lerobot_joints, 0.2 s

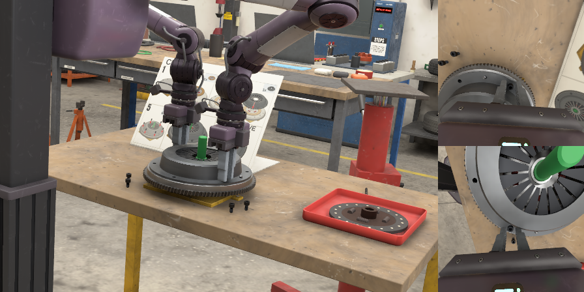R joints 84 51 -119 116 -61 -18 -120, 354 -206 873, 0 0 -100, 100 3 0, 20. L joints 83 8 -113 78 -65 -3 72, 465 7 872, 0 0 -100, 100 2 0, 20. Torso joints 823. Base. Camera -868 -918 1296, 83 50 -24, 53 -84 9
{"right_j1.pos": 84.4, "right_j2.pos": 50.7, "right_j3.pos": -119.2, "right_j4.pos": 116.4, "right_j5.pos": -60.5, "right_j6.pos": -17.9, "right_j7.pos": -119.6, "right_grip.pos": 18, "left_j1.pos": 82.6, "left_j2.pos": 8.0, "left_j3.pos": -112.7, "left_j4.pos": 78.2, "left_j5.pos": -65.4, "left_j6.pos": -2.5, "left_j7.pos": 72.5, "left_grip.pos": 18, "t1.pos": 823.0, "forward.pos": 0.0, "left.pos": 0.0, "turn_left.pos": 0.0}

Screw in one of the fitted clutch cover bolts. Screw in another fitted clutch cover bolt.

{"right_j1.pos": 85.3, "right_j2.pos": 50.5, "right_j3.pos": -120.2, "right_j4.pos": 116.3, "right_j5.pos": -59.9, "right_j6.pos": -17.3, "right_j7.pos": -130.6, "right_grip.pos": 0, "left_j1.pos": 81.0, "left_j2.pos": 9.0, "left_j3.pos": -110.2, "left_j4.pos": 78.6, "left_j5.pos": -67.1, "left_j6.pos": -5.1, "left_j7.pos": 83.2, "left_grip.pos": 0, "t1.pos": 823.0, "forward.pos": 0.0, "left.pos": 0.0, "turn_left.pos": 0.0}
